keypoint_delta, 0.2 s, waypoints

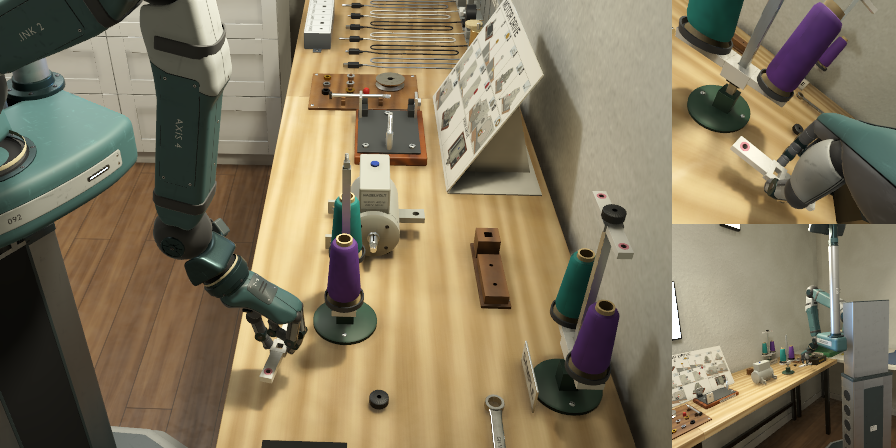R -83 791 764, 2 100 5, 96 0 -27, 10, tips 15 30 124, 15 64 125, 7 45 63. Base. Camera 848, 0 60 80, 100 0 0

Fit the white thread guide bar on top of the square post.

R504467504510499498492499503t500509497i501492498m500500500 B500500500
